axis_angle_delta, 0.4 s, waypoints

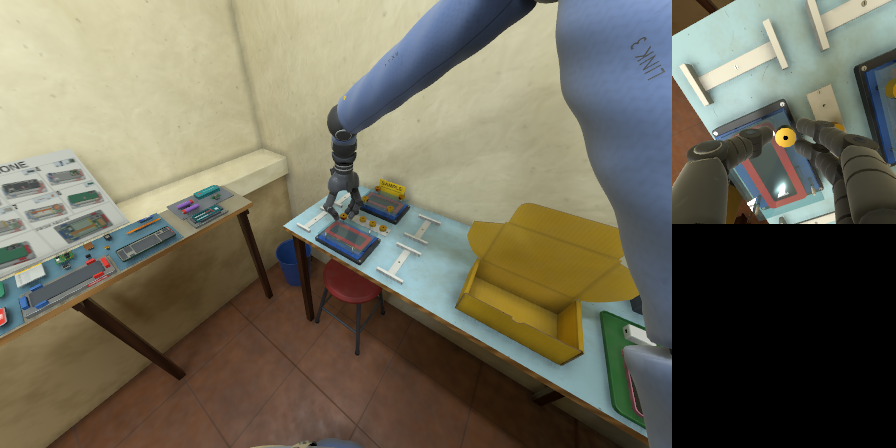R 807 65 67, -1 0 -100, 53 -85 0, 28, tips 0 -26 176, 15 25 178, -15 25 178. Base. Camera 142 8 580, 76 9 -64, 12 -99 0

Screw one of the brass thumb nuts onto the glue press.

position: 0.0 0.0 0.0; rotation: 0.00 0.00 1.00 37.9; gripper: 1.8; thumb: 0.0 0.6 0.0; index: 0.0 -0.6 0.0; middle: 0.0 -0.5 0.0
base: 0.0 0.0 0.0
